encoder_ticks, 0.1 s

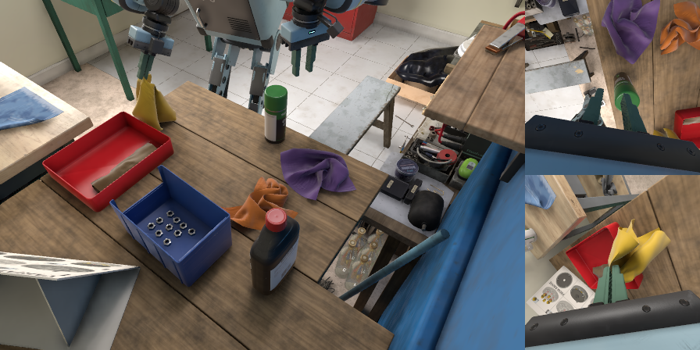R joints 126 5 -96 87 -113 93 22, 577 4 185, 50 -20 -84, -72 44 -54, 2. L joints 133 69 -88 94 97 -106 78, 483 450 255, 0 0 -100, 79 -61 0, 30. Torso joints 400. Base. Camera 1253 670 750, -60 -26 -75, -39 92 -1
3482,2106,957,3037,765,3107,2293,2,3561,2835,1049,3118,3151,839,2938,30,400,0,0,2048

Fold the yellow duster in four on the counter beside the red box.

3491,2114,933,3055,725,3083,2246,0,3561,2835,1049,3118,3151,839,2938,30,400,0,0,2048
